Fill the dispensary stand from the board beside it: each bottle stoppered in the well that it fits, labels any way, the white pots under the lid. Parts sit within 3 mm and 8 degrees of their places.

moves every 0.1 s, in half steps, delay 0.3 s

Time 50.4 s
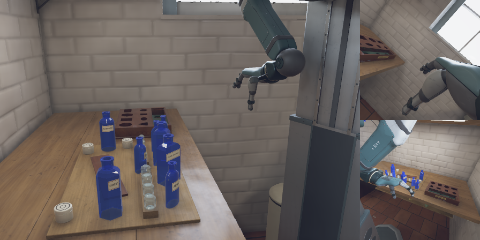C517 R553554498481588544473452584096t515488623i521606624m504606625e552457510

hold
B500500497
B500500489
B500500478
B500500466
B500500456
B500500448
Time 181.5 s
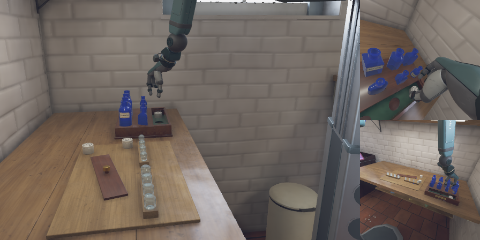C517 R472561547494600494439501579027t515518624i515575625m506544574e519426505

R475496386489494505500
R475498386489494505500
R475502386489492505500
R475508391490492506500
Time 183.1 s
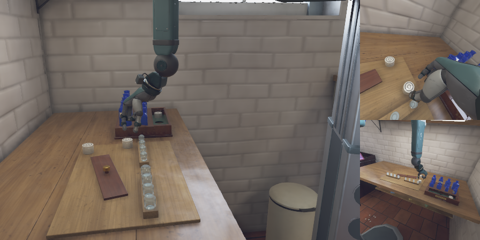C517 R458576478486595471428510569027t515518624i515575625m506544574e498437472

R494518494500498500500
R490534487500496500500
R491540485500496500500
R493534488
R497520495
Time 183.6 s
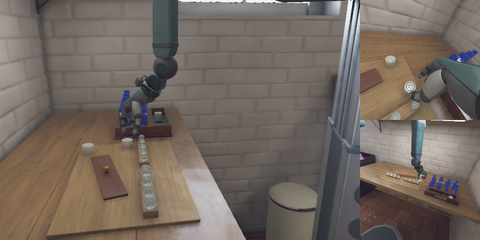C517 R457578477486595471428510568027t515518624i515575625m506544574e498438472

hold
R500500500
hold
Rt500506500i500495500
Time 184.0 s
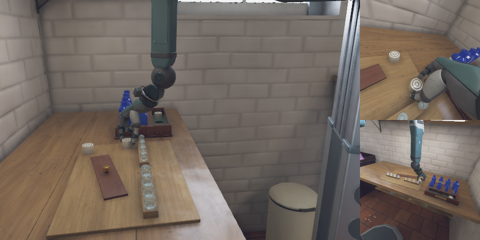C517 R456584475486595470427510567027t515518624i515575625m506544574e498445470

hold
Rt500506500i500495500
Rt500505500i500495500
Rt500504500i500495500
Rt500501500i500499500
Rt500505499i500495499m500500498
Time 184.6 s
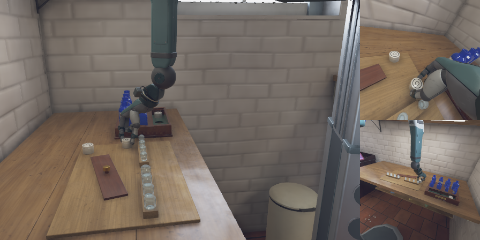C517 R456584475486595470427510567019t515523624i515571625m506544574e498446470

Rm500500497
Rt501507499i501493499m500500497
Rm500500497
Rm500500497
Rm500500497
hold
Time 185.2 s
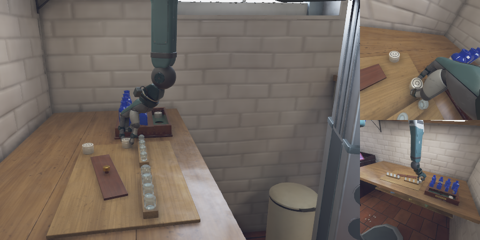C517 R456584475486595470427510567017t515525625i515569626m506544571e498446470

R500498500m500500498
R500490500
R500478500
R501456502
R503434505
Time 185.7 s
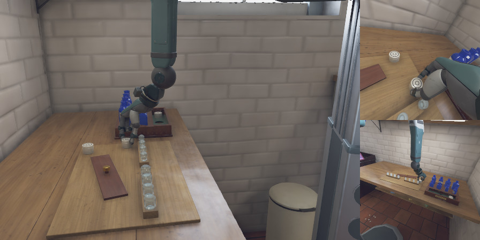C517 R456584475486595471427510567017t515525625i516569626m506544568e498445470

R505418516500504500500
R510412527499508498500
R516418544498512497500
R522432562498518497500
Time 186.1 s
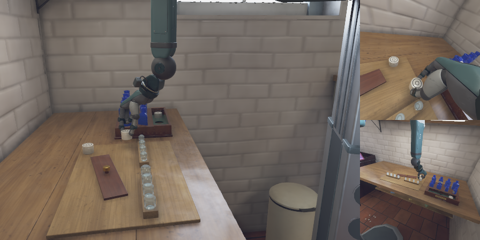C517 R456575475486595471427510568017t515525625i516569626m506544567e498436470

R528454579496522498500
R530472592496524498500
R533488599495526496500
R535498603495528496500
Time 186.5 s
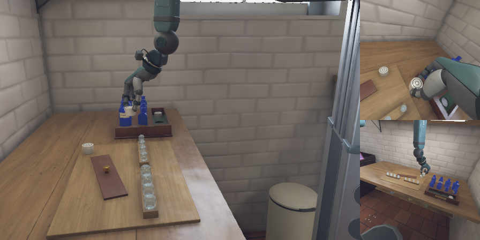C517 R459558484484594471434512574017t515525625i516569626m506544567e502419476

R537504606496528498500
R537508606496528498500
R537514602496526498500
R536524597496524498500
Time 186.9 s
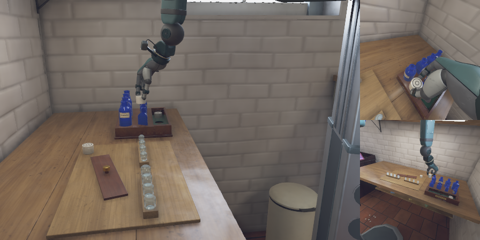C517 R465554502481594471447515584017t515525625i516569626m506544567e509415488

R532540586497522499500
R526554573497518499500
R521560553497512499500
R515558536500508500500
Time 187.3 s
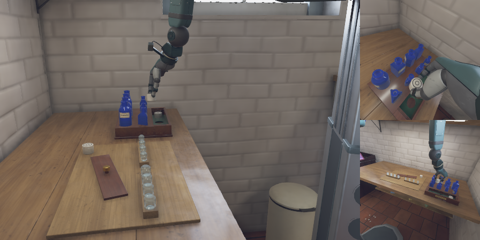C517 R473558526477593472467520592017t515525625i516569626m506544567e516419500

R511544521
R506528510500502500500
R503514505
R501504502
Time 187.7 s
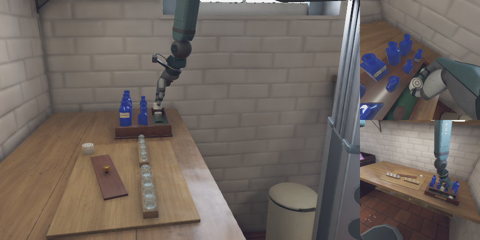C517 R477568537474593472477522595017t515525625i516569626m506544567e520432506

hold
hold
R502512499
R502526499
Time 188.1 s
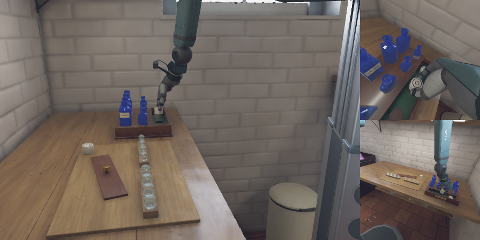C517 R477574539474593473478522595017t515525625i516569626m506544567e520436506

R502532499
R502530499
R502524499
R500520500
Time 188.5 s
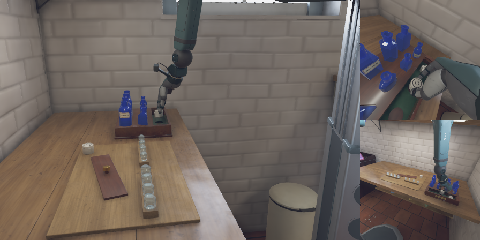C517 R478577539474593473478522595017t515525625i516569626m506544567e520439506

R500512504
R500506507501500502500
R499502503507496503500
R501504497514488503500
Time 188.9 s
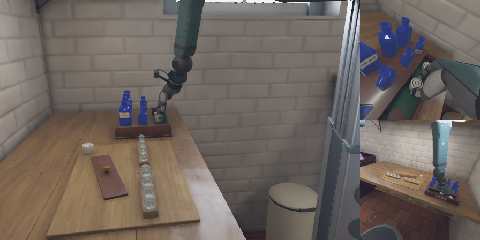C517 R478583539474593473478522595017t515525625i516569626m506544567e521445506

R501504494515486502500
R501504494514488503500
R501502494
R501500497503498501500
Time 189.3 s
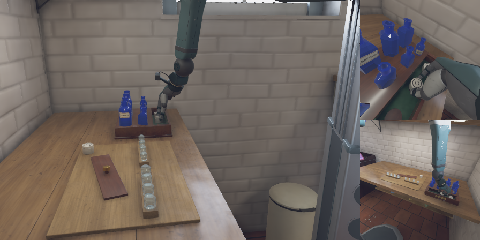C517 R478583540474594478473515595017t515525625i516569626m506544567e521446506

hold
hold
Rt500503499i500497499
Rt499500500i500499500
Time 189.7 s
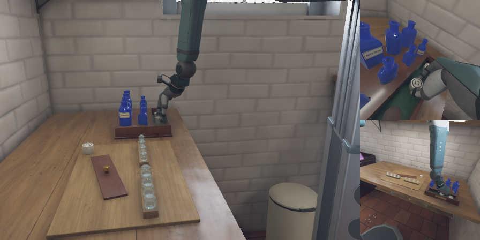C517 R478584539474595481468510594017t515525625i516569626m506544567e521447506

Rt500498500i500502500
Rt500496500i500504500
hold
Ri500502500m500500501
Ri500499500m500500504
Rt500501500i500499500m500500505
